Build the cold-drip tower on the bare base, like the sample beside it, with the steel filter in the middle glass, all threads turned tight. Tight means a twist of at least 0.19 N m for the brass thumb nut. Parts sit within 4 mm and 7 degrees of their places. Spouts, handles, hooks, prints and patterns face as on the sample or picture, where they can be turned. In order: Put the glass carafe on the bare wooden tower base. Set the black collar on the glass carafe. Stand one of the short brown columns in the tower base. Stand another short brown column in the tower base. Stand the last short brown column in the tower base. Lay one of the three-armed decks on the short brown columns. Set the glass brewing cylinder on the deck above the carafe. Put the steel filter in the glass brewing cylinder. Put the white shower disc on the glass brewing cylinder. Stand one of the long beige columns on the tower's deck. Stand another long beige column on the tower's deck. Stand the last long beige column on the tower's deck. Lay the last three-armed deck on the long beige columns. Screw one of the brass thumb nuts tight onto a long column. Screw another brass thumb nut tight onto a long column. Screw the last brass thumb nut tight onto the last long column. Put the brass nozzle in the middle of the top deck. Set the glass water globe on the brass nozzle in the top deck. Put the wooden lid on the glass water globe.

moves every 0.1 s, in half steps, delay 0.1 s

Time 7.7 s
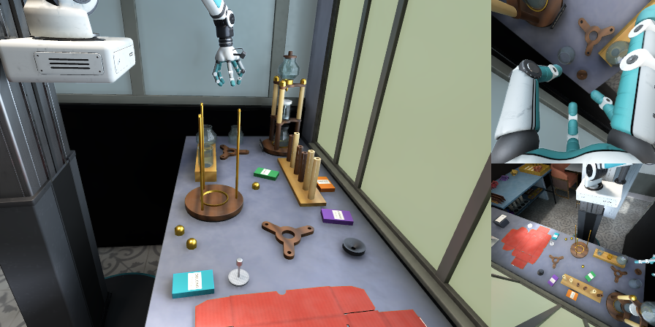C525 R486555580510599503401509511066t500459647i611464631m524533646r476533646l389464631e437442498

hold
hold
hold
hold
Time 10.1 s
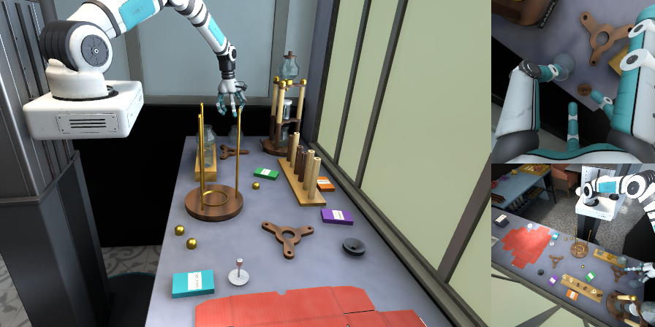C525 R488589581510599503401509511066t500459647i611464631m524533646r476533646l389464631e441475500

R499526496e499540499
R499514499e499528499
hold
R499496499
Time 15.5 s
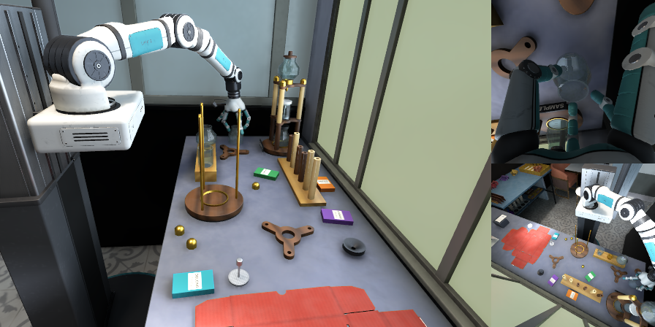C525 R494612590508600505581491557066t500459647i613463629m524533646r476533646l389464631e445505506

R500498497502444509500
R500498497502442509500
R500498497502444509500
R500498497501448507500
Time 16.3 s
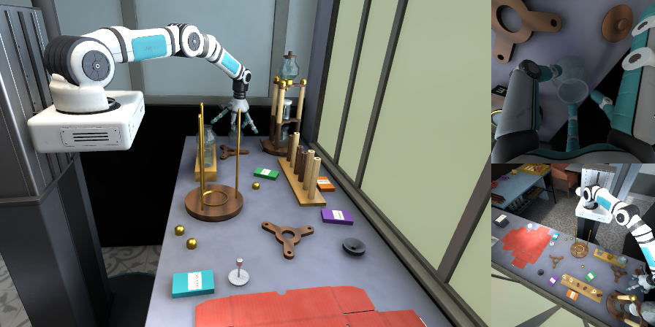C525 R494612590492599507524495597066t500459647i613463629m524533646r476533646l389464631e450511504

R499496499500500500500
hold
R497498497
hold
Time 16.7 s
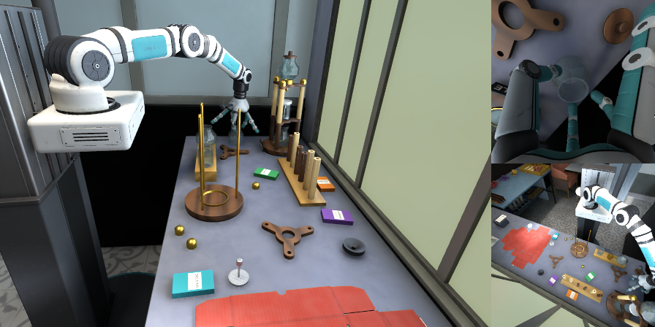C525 R494611591492599507523495597066t500459647i613463629m524533646r476533646l387463629e450512505

Rt500502500m499500501r501500501
R499498499500502500500t500506500m497497501r503497501
R499500499500504500500m497497500r503497500
Rt500506500m497495500r503495500
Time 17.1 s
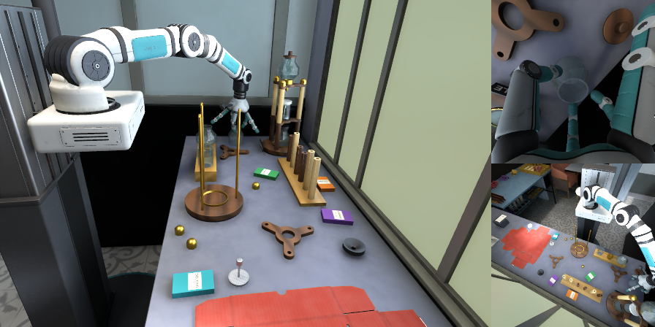C525 R494612591492599507524495597062t500462647i613463629m523532647r477532647l387463629e450512505

Rt500506500m497495500r503495500
R499498496t500506500m497496500r503496500
Rt500506500m497496500r503496500
Rt500501500m496495500r502498500
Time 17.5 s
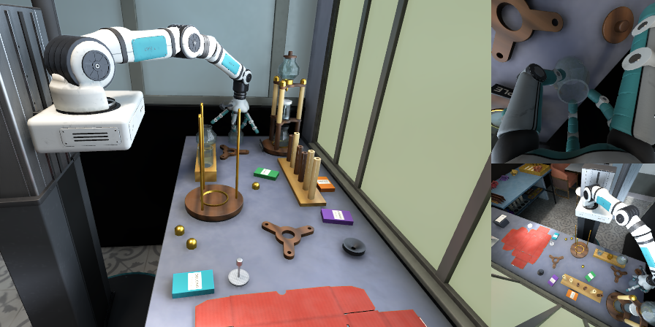C525 R494612591492599507525495597050t500468647i613463629m520527647r480527647l387463629e450512505

Rt500504499i499500500m498497499r502497499l501500500
R497498497t500510495i497501503m495493496r505492496l503501503
Rt500516492i494502505m493490494r508489494l506502505
Rt500517492i493502506m492489494r509488494l507502506
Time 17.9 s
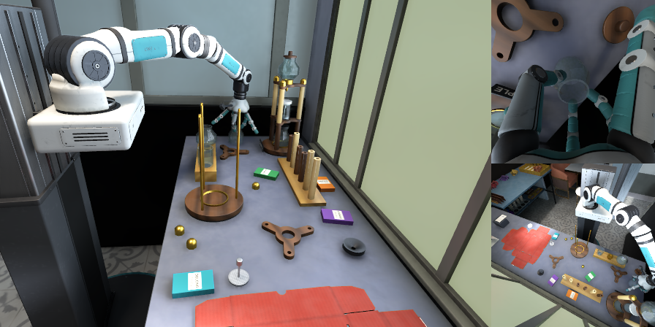C525 R494612591492599507525495597047t500470647i610464632m519526647r481526647l390464632e450512505

Rt500515493i493502506l507502506
Ri494502505l506502505
R497494497i495502504l505502504
hold
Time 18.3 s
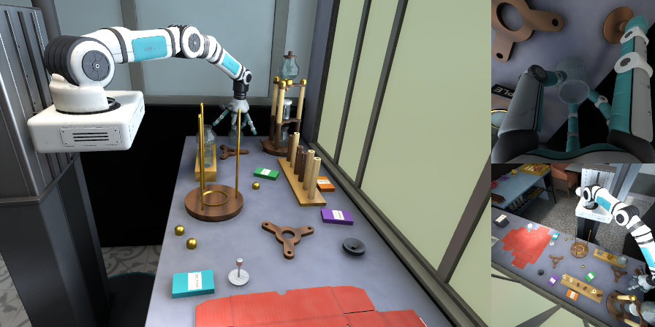C525 R494612591492599507525496597046t500470646i603466638m519526646r481526646l397466638e450512505

hold
R497496497
hold
R499490496
R500480492
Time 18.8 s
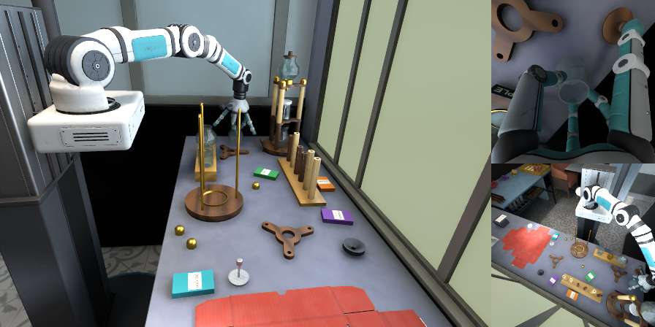C525 R494612590492599507525496597046t500470646i601467639m519526646r481526646l399467640e450511505

R504472480
R504472469
R509468454
R516462440
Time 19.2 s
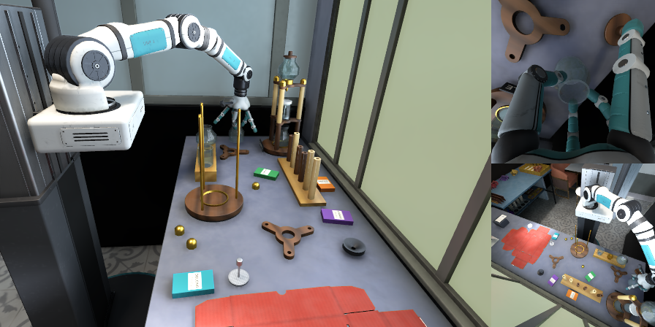C525 R495607586492599507525495597046t500470646i601467639m519526646r481526646l399467640e450504503

R521452425
R523446409
R526440398
R528438391
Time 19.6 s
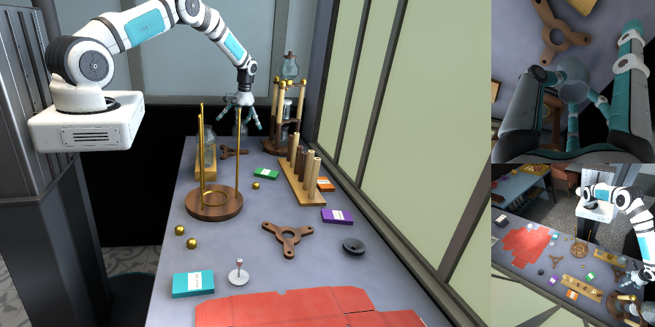C525 R501596567492599507525495597046t500470646i601467639m519526646r481526646l399467640e452482492

R528436388499498501500
R528434388
R523434388
R517434388
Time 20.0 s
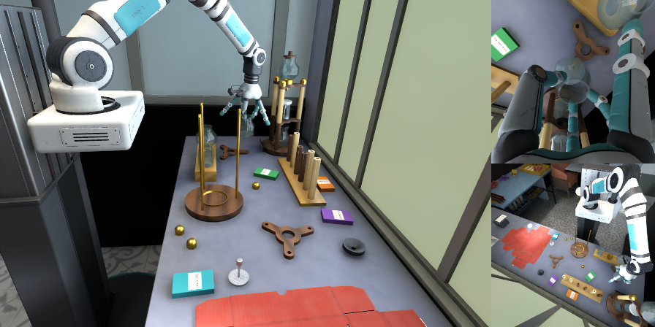C525 R506584546492599507525495597046t500470646i601467639m519526646r481526646l399467640e452469481

R511432387
R506432387
R497432387
R489432386500498500500
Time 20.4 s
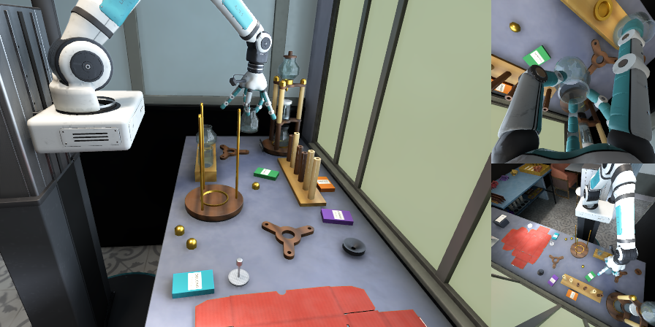C525 R508569519492599507525495597046t500470646i601467639m519526646r481526646l399467640e446451461

R482432387
R477432388
R472432391
R464432392
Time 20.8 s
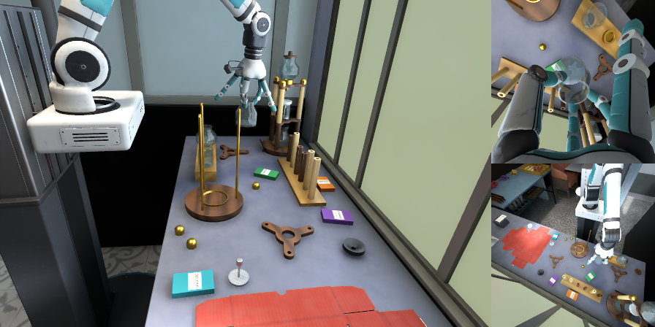C525 R504555496492599508524494597046t500470646i601467639m519526646r481526646l399467640e433441446

R457434393497498500500
R452434396
R449436395
R449434395
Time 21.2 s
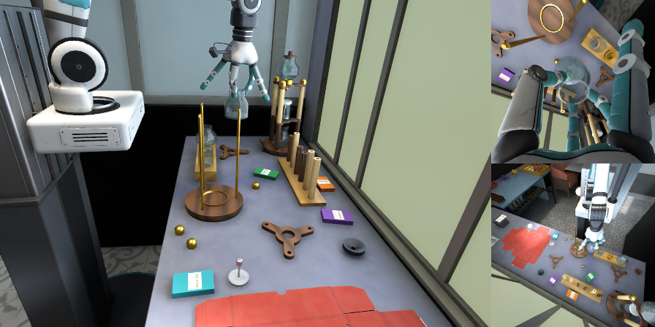C525 R495543476493599508523494597046t500470646i601467639m519526646r481526646l399467640e419436436

R451436398
R455440406
R462450419
R469460436
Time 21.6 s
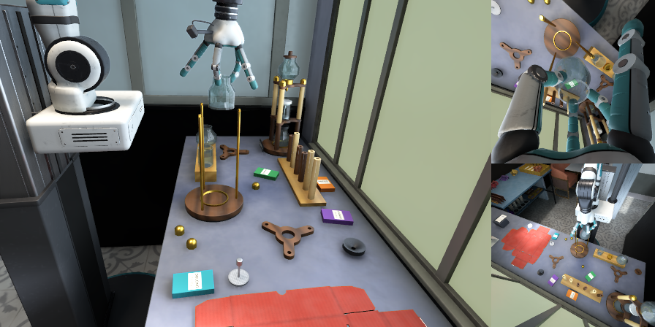C525 R484530454493599508523494597046t500470646i601467639m519526646r481526646l399467640e395435427

R480478456
R491498475
R498508489
hold
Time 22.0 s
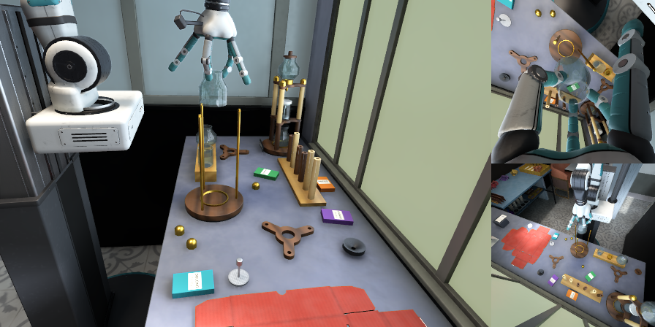C525 R481529448492599507523495597046t500470646i601467639m519526646r481526646l399467640e390435427

hold
hold
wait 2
R501500499
Ri499500501m491489495l501500501
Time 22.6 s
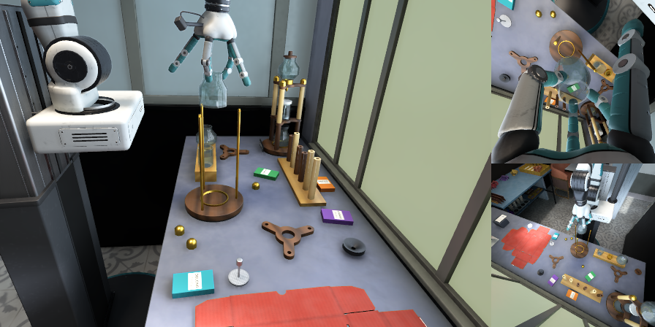C525 R481529448492599507523495597046t500470646i601467639m519526646r481526646l399467640e391435427

R501500499
hold
hold
R499510499497500500500
R497524497496500498500
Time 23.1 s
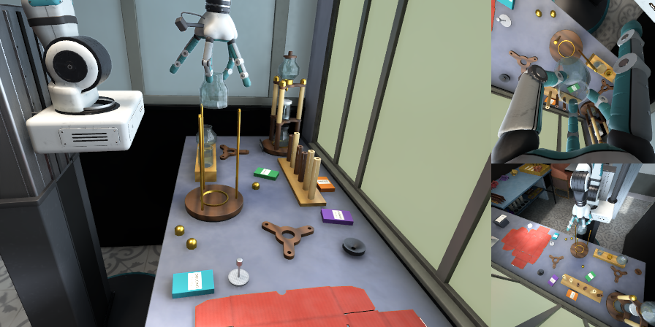C525 R481529448492599507523495597046t500470646i600467640m519526646r481526646l401468640e391435427

R497542497
R499558499
R499576499
R500588497
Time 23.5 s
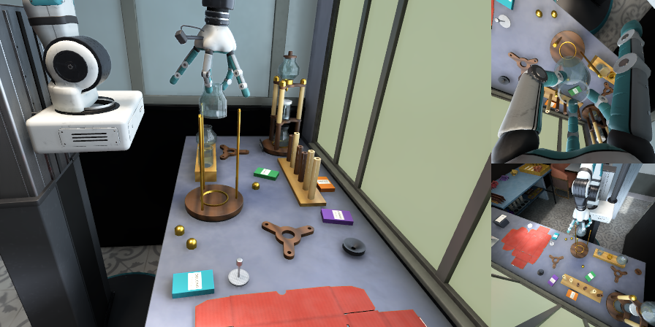C525 R481540448493600505523497597046t500470646i600467640m519526646r481526646l401468640e396435428

R500598497
R499602499
R499604499
R499604499
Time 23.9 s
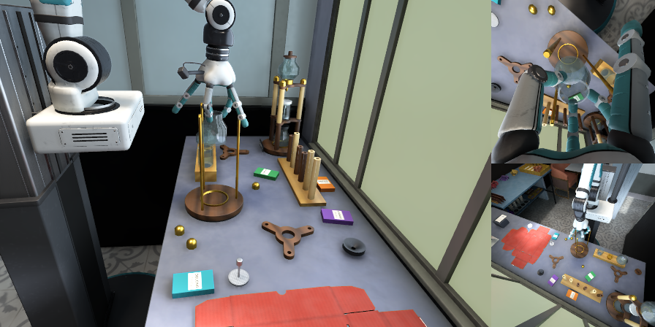C525 R481562448492600505523497597046t500470646i600467640m519526646r481526646l401468640e411434431

R499606499
R499604499
R497598497
R497590497
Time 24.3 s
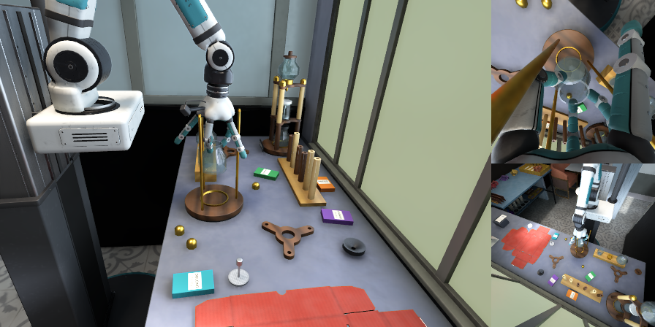C525 R481585448492600505523497597046t500470646i600467640m519526646r481526646l401468640e432439435

R499576499
R499560499
R497542497
R497526497
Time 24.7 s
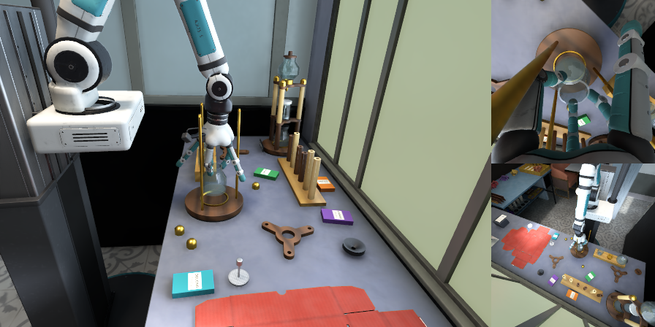C525 R481600448492600505523497597046t500470646i600467640m519526646r481526646l401468640e446445437

R499510499
hold
R499498499
hold
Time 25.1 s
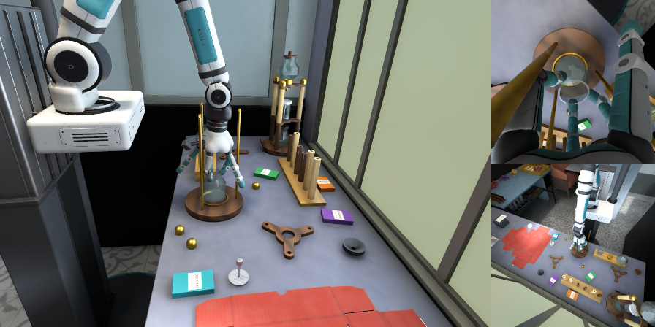C525 R481603448493600505523497597046t500470646i600467640m519526646r481526646l401468640e448446438

hold
R499500499t500514494m492488494
R500502497
R501504499503500500500
R501504499
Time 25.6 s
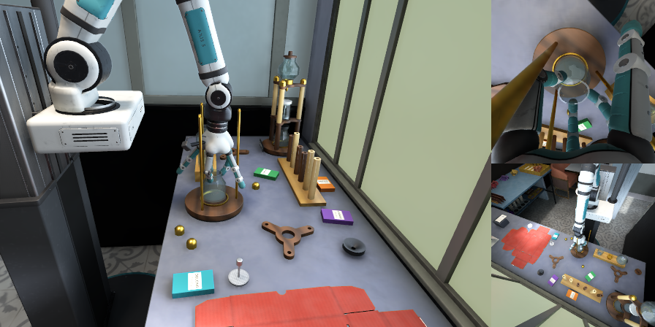C525 R481604448493600505523496597046t500470646i600467640m519526646r481526646l401468640e449447438

R499504499
R497504497
R497506497
R499506499
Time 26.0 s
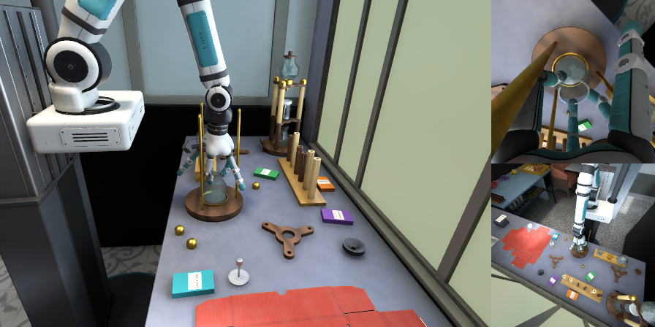C525 R481605448493600506523496597046t500470646i600467640m519526646r481526646l401468640e450448438

R499506499
R499506499
hold
hold
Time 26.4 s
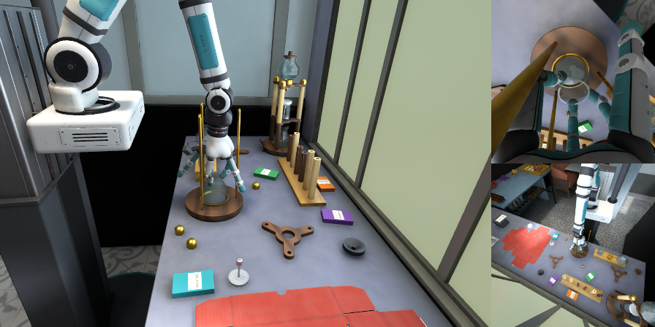C525 R481606448493600506523496597047t500470647i600467640m519526646r481526646l401468640e452448438

Rt500511496m493491496r506491496
Rt500504499m498497499r502497499
R497498497t500499500m500501500r500501500
hold
R496498498t500499500m500501500r500501500
R497494500m501500500r499500500
R499486499t500497500m502502500r498502500
R499478499t500494500i504499497m503504500r497504500l496499497
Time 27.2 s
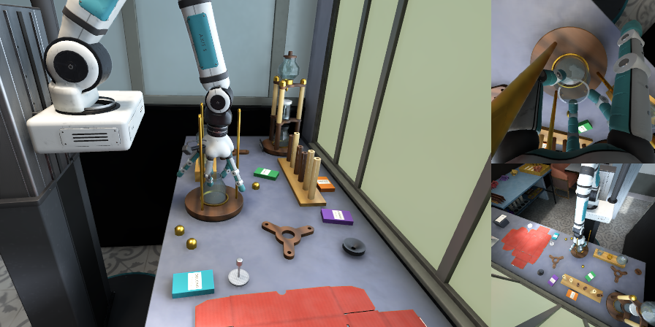C525 R481606448493600506523496597051t500468647i600467640m520527647r480528647l401468640e450448438

R499472499i507498495r498503500l493498495
R499472499i507498494m501502500l493498494
R499482499t500499500i507498494l493498494
Ri507498494l493498494
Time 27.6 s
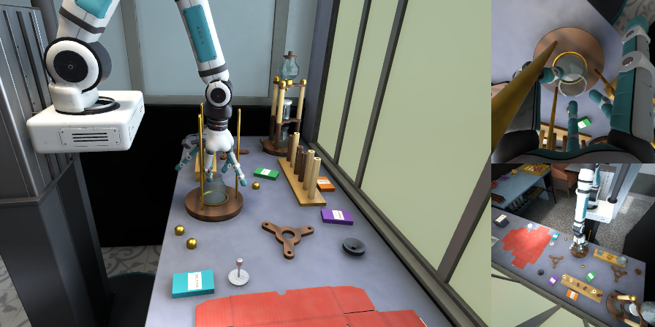C525 R481600448493600506523496597060t500462647i605466636m522531647r478531647l395466636e445445437

Ri507498494l493498494
R500498497
R500496497t500499500m501501500r499501500
R499482499t500495500m503504500r497504500
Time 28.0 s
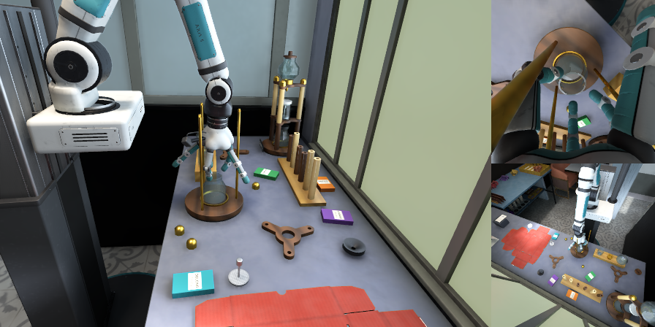C525 R481600448493600506523496597060t500462647i612464630m522531647r478531647l388464630e445445437

R499464499t500494500m504505500r496505500
R497440497
R497418497
R497396497
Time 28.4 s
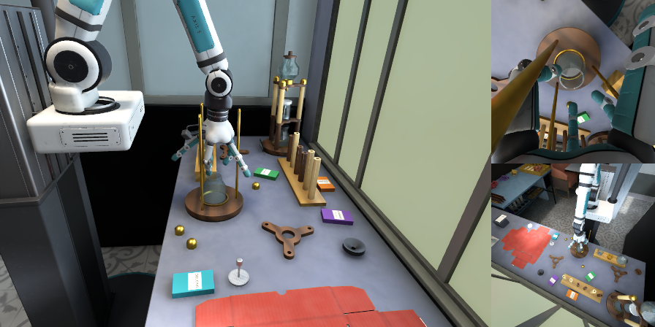C525 R481593448493600506523496597070t500457647i613464629m526535647r474535647l388464629e438441435

R499382499
R500374497
R500372497
R502374496
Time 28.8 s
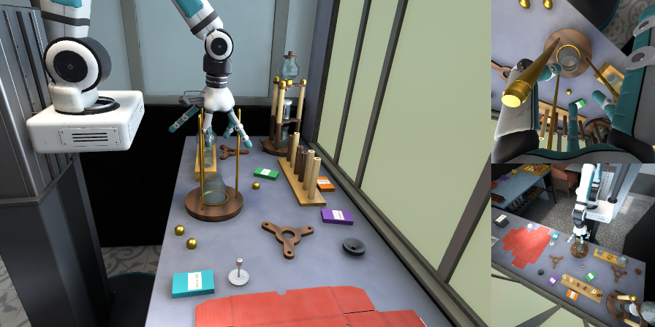C525 R481566448493600506523496597072t500456647i613464629m526536647r474536647l388464629e409434430

R506378495
R520398490499502501500
R535424482499504501500
R554456473499504501500
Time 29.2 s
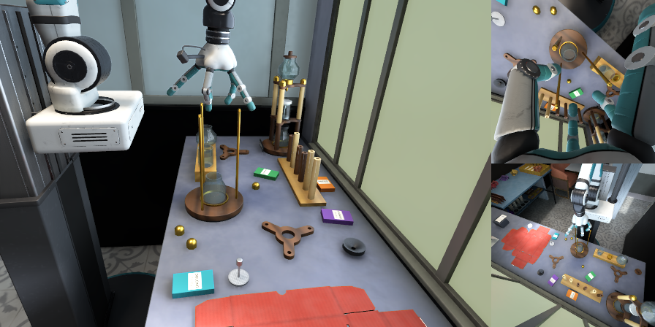C525 R483542447494600505524496597072t500456647i613464629m526536647r474536647l388464629e398434428

R571486465497506500500
R587518459497506500500
R597540453496508498500
R602552449496508498500
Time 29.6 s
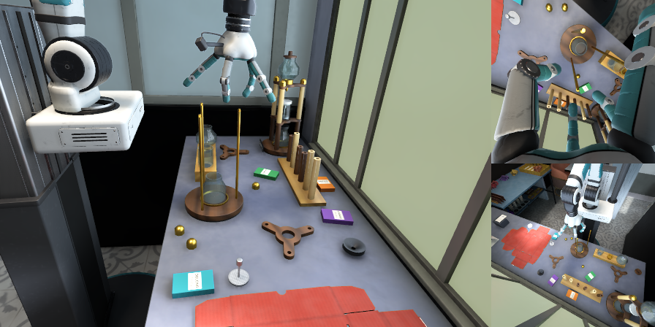C525 R499541439493600504528498596072t500456647i613464629m526536647r474536647l388464629e415435430

R603556447494510497500
R602558449494510497500
R602556449496510496500
R602556449495510494500
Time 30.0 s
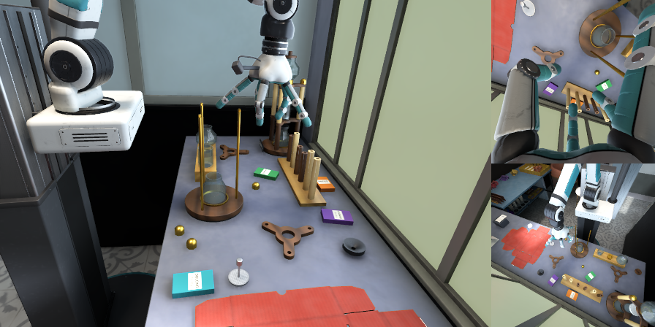C525 R519552430494600501534501594072t500456647i613464629m526536647r474536647l388464629e434439429

R603556450493510495500
R603556450493510495500
R603556450496510496500
R602556449496512496500
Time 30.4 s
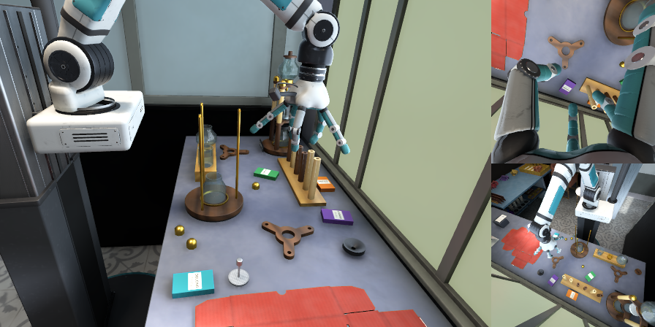C525 R544565417496600498542504591072t500456647i613464629m526536647r474536647l388464629e460454425

R600556450495510494500
R596558454495510494500
R589560458496508496500
R577572463496508496500
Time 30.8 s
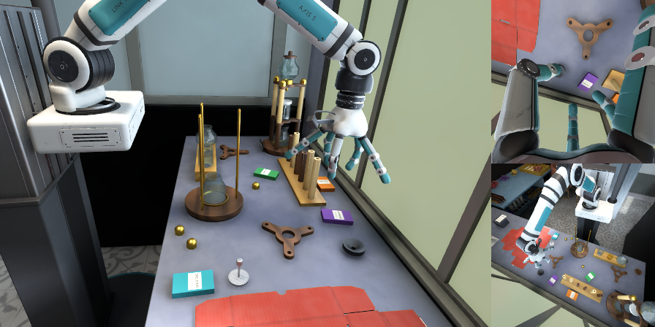C525 R565578407497600495549506587072t500456647i613464629m526536647r474536647l388464629e477473420

R567584467496508496500
R551598476496506496500
R535608485497504497500
R519602494497504497500
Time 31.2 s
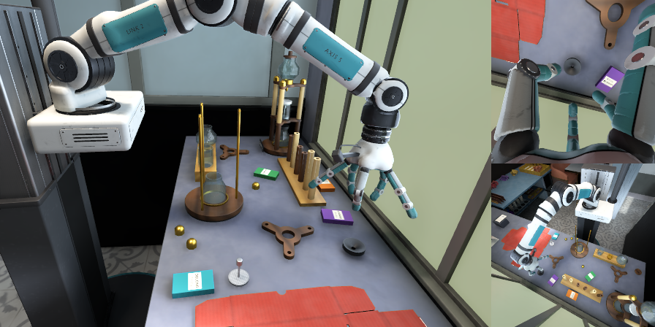C525 R578597400498600493553507585072t500456647i613464629m526536647r474536647l388464629e488495418

R507586499
R501560501
R499540501
R499520501
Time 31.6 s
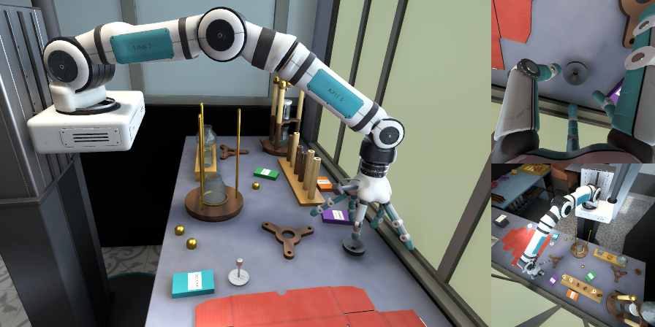C525 R580614400499600492554508584072t500456647i613464629m526536647r474536647l388464629e491506417

hold
hold
hold
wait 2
R496496501
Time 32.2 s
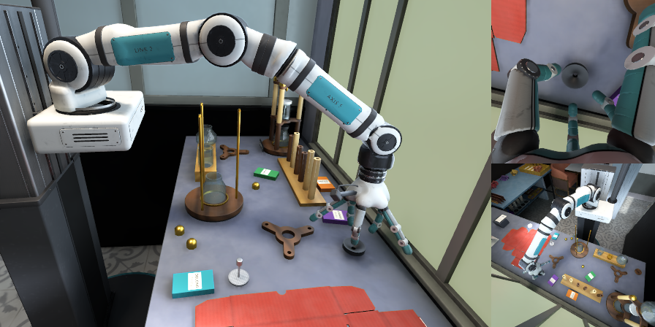C525 R580616400499600492554507584072t500456647i613464629m526536647r474536647l388464629e491506417

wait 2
R497498500
hold
R497500500
R497510500
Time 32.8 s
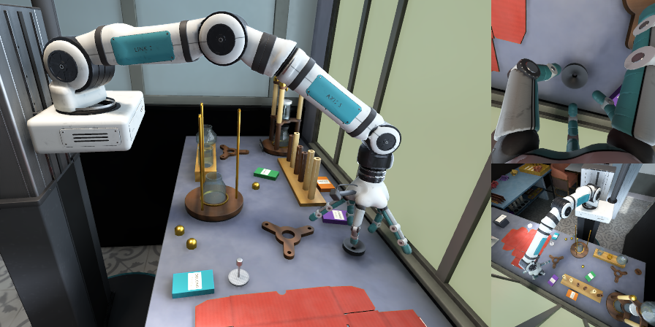C525 R580616400499600492554507584072t500456647i613464629m526536647r474536647l388464629e491505417

R497524500
R497538500500502500500
R497544500499502499500
R497538500
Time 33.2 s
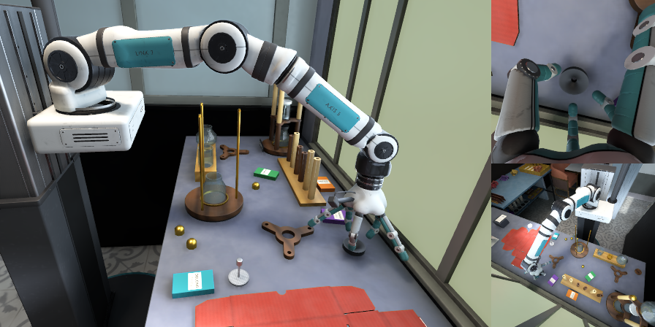C525 R580622400499600492555508583072t500456647i613464629m526536647r474536647l388464629e491509417

R497526500
R497514500
hold
hold
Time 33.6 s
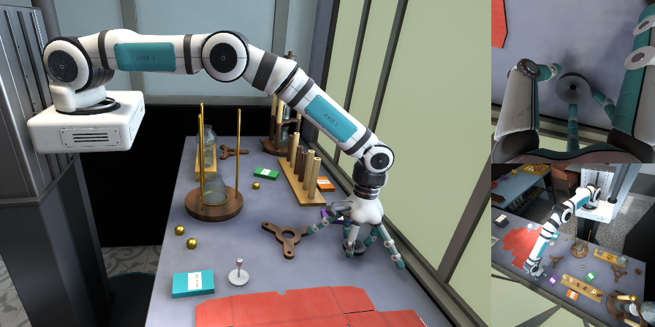C525 R579627400499600491555508583072t500456647i613464629m526536647r474536647l388464629e492514417

hold
Rt500504500m497497500r503497500
R499500499t500506500m497496500r503496500
Rm497496500r503496500
Rt500506500m497496500r503496500
Rt500506500m497496500r503496500
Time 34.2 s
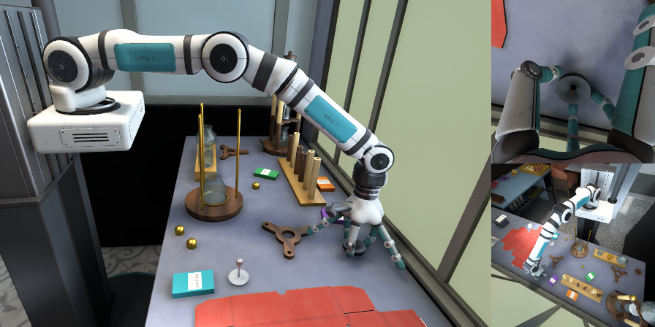C525 R579627400499600491555508583062t500462647i613464629m524532647r476532647l388464629e492514417

Rt500506500m497496500r503496500
Rt500506500m497496500r503496500
Rt500501500m497496500r501500500
R499498501t500504498i499500501m498497499r502497499l501500500
Rt500508496i496501504m496495497r504494497l505501504
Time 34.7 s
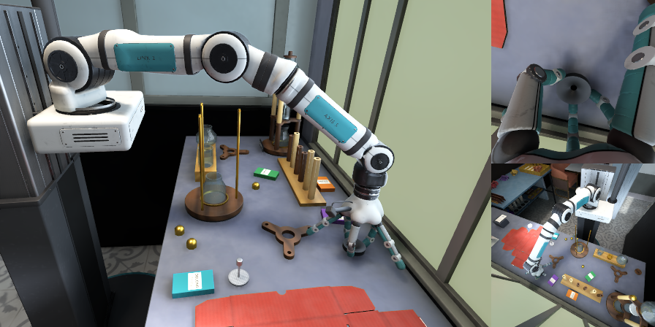C525 R579627400499600491555508583054t500466648i613464629m521529647r478530647l388464629e492514417

Rt500512495i494502505m495493496r506491496l506502505
Ri494502506l506502505
Ri494502505l506502505
Ri494502505l506502505
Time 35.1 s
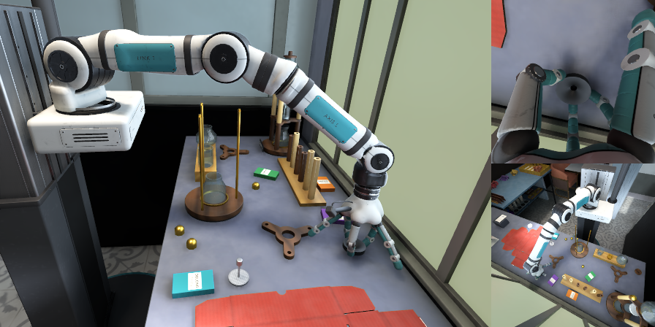C525 R580627400499600491555508583052t500467646i607465634m520528646r479529646l394465634e492514417

Ri494502505l506502504
R497494500i494502504l506502504
R497480500i497501502l506502504
R497462500500502500500l507502504
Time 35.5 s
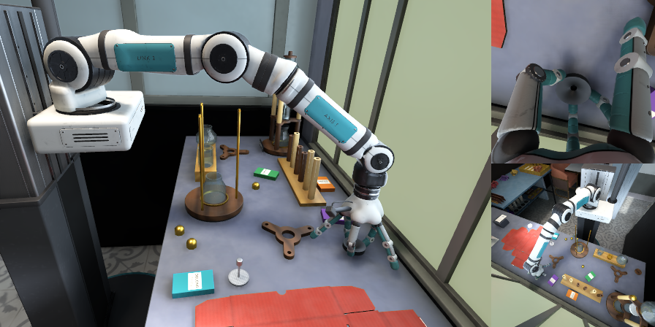C525 R579627400499600491555508583052t500467646i601467639m520528646r479529646l400467639e492514417

R494438500500504500500i497501502l507502504
R486418499500508500500l506502504
R472404499500510500500l505502503
R456402499500512500500
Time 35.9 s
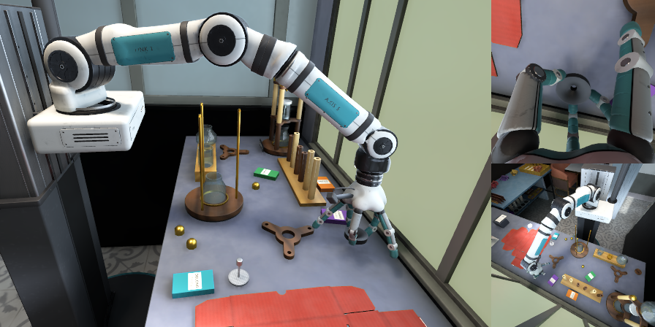C525 R578613400499600491558508581052t500467646i597468642m520528646r479529646l407470644e489498418

R441408500501514501500l501500500
R428418501501516501500l501500500
R416432500501516501500
R406440501499518501500
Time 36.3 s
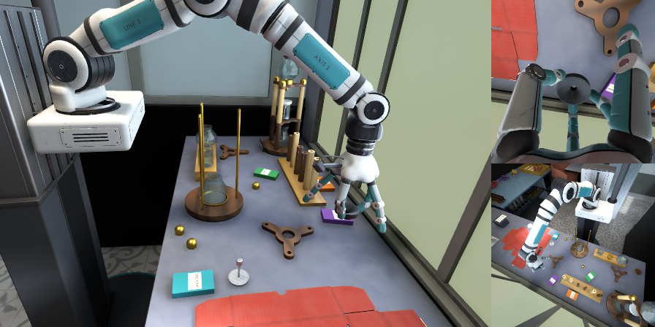C525 R565595400499600492567507574052t500467646i597469642m520528646r479529646l410471645e478475418

R398442500499520501500
R391440501501522501500
R388438507501522501500
R387436515500524503500
